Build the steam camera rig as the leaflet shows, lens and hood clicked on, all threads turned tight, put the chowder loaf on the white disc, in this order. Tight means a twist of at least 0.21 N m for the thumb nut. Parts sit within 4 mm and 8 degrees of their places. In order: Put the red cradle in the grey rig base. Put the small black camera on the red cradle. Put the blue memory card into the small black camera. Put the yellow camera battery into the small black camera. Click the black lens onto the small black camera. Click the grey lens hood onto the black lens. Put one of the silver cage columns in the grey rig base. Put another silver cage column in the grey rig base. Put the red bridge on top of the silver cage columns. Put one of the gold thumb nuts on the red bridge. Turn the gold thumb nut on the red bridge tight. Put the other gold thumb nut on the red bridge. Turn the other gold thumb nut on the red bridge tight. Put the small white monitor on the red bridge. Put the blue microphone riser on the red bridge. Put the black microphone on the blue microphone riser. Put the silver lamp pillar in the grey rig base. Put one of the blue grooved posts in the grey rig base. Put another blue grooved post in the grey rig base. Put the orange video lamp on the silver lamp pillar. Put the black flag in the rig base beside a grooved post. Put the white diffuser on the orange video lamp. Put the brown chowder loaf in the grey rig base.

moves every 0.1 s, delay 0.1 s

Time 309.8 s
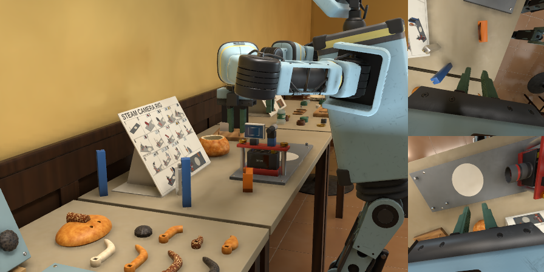C513 R565590718501600499462500408028e621536770 L521583596500600501592500462024e536535521

L477499462
L482500470
L487500480
L492500488
L496500495
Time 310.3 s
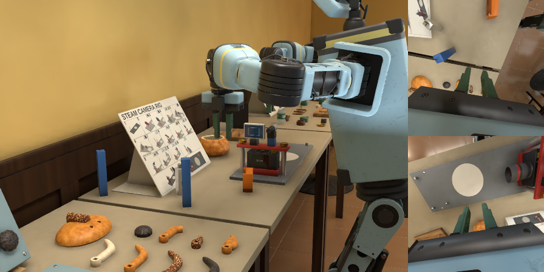C513 R565590718501600499462500408028e621536770 L513583582500600500592500462024e544536512

hold
hold
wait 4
L500500501
hold
hold
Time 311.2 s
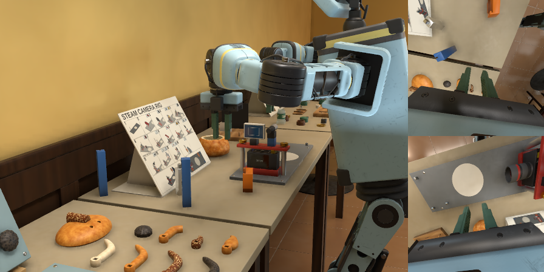C513 R565590718501600500462500408028e621536770 L513583582500600500593500462024e544537512

hold
B500499500
B501496500
B501492500
B502488500
B503484500
B503480500
